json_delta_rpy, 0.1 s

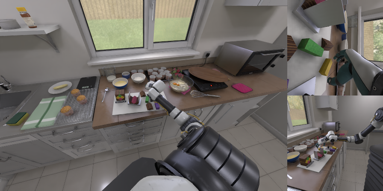R 509 -542 970, 19 -62 -76, 96 29 0, 67, tips 15 5 124, 24 88 126, 6 87 125, -10 40 66, -21 39 59. Base. Head -40 43. Camera 57 -59 1527, 55 -47 -69, -64 -77 0

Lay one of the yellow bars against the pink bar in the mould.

{"arm": {"position": {"x": -0.1, "y": -0.3, "z": -7.2}, "grip": 0.71}}
